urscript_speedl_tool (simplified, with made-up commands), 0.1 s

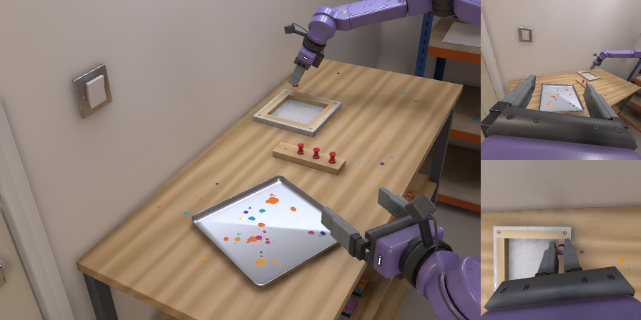R 136 747 1528, -39 91 16, 37 0 93, 15. L 151 518 618, -46 7 89, 89 5 46, 94. Base. Camera 819, -3 56 83, 100 5 0

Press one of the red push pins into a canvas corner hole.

right: speedl(in_tool([0.000, 0.000, 0.000, 0.00, 0.00, 0.00]), a=5)
right: rq_move(255)
left: speedl(in_tool([0.000, 0.000, 0.000, 0.00, 0.00, 0.00]), a=5)
left: rq_move(0)
set_base([0.000, 0.000, 0.00])
